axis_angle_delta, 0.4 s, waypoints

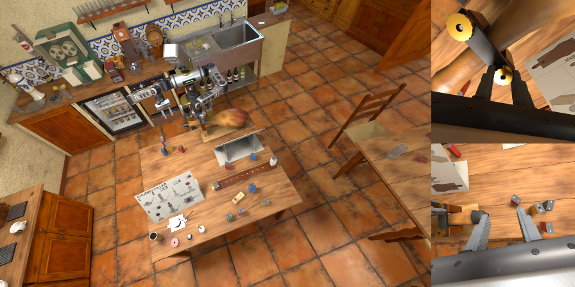R 429 -249 410, 49 7 -87, 14 -99 0, 45. L 477 -20 270, 0 0 -100, 76 65 0, 27. Base. Camera 1491 -58 1421, -55 6 -83, 31 94 -14

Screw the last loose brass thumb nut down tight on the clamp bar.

right position: 0.0 0.0 0.0
left position: 0.0 0.0 0.0; rotation: 0.00 0.00 -1.00 1.2; gripper: 3.8
base: 0.0 0.0 0.0
